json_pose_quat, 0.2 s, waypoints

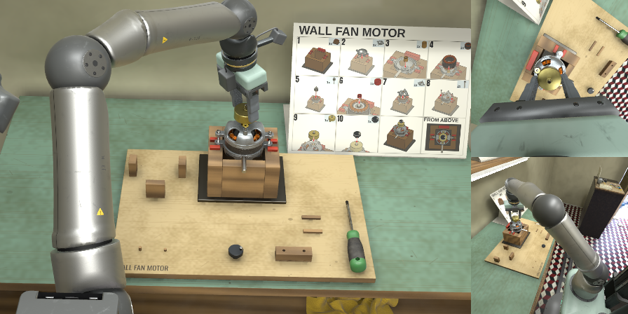R 574 -235 218, 8 -13 -99, -83 -55 0, 47. Base. Camera -701 -164 1191, 76 -3 -65, -1 -100 4
{"arm": {"position": [0.574, -0.235, 0.218], "rotation": [0.037, 0.878, -0.472, 0.065], "gripper": 0.047}, "base": [0.000, 0.000, 0.000]}

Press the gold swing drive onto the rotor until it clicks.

{"arm": {"position": [0.574, -0.235, 0.213], "gripper": 0.038}}
